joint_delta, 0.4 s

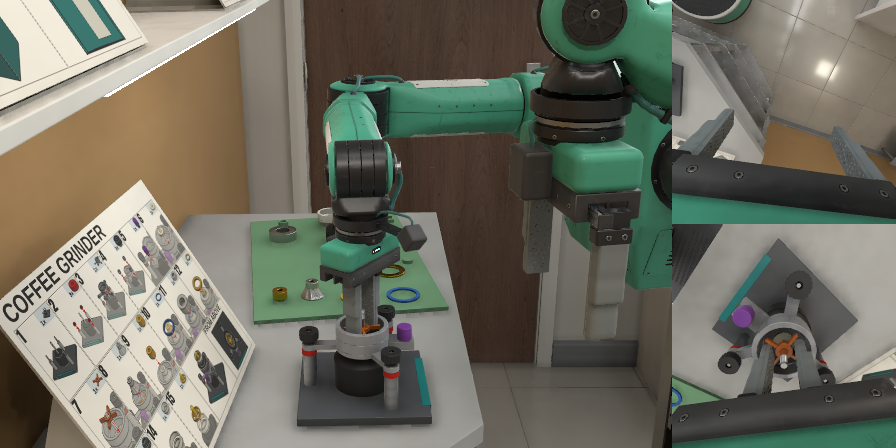R joints 93 -4 -90 80 -88 91 -49, 527 167 986, 0 0 -100, 72 69 0, 24. L joints 165 80 -136 100 -75 116 -162, 430 559 1201, 0 0 -100, 0 100 0, 110. Torso joints 610. Camera 674 1087 1457, -12 -93 -34, -99 13 -3

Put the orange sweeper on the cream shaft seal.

R497500498501497497500495
